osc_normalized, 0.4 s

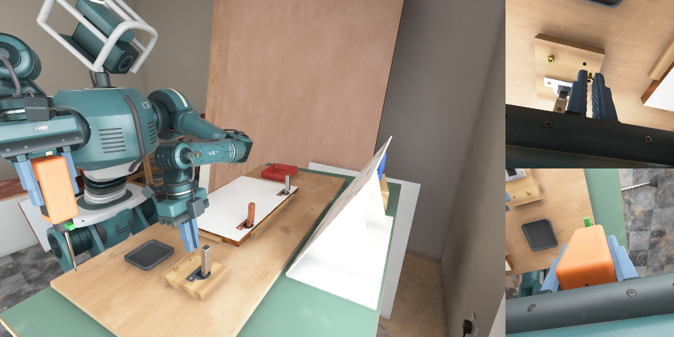R 312 -290 255, 13 0 -99, -1 -100 0, 42. L 414 -93 71, 14 -1 -99, 0 100 -1, 8. Base. Camera 805 -474 430, -48 82 -32, 86 51 -1

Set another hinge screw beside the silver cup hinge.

[0.000, 0.000, 0.000, 0.000, 0.000, 0.000, 0.41, -0.002, -0.045, -0.019, 0.000, 0.000, 0.000, 1.00, 0.000, 0.000, 0.000]
